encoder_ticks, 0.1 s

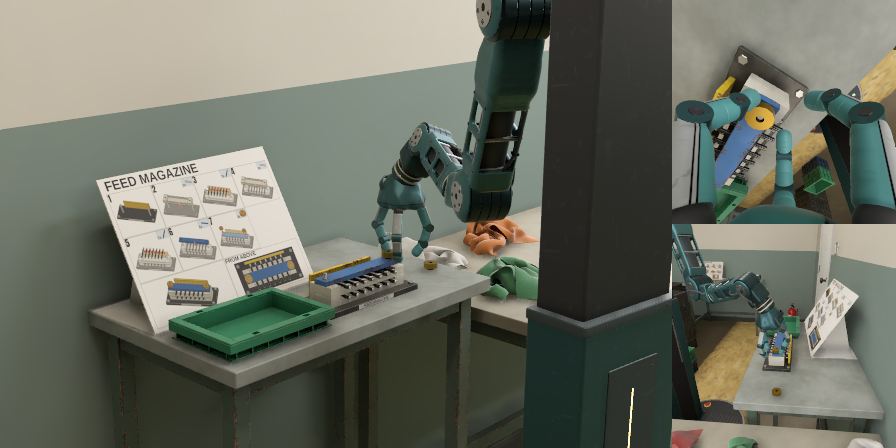R joints 24 14 92 22 -73 146, 497 -144 79, 0 0 -100, -99 -17 0, 49, tips 0 -36 153, 27 16 152, -27 15 152. Torso joints 836. Base. Camera -1051 1246 707, 76 -60 -27, -62 -78 0
2323,2211,3098,2298,1217,3709,49,0,-36,153,27,16,152,-27,15,152,836,0,0,2048

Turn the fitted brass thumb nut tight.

2341,2185,3135,2306,1200,3696,47,0,-32,152,28,16,152,-26,15,152,836,0,0,2048
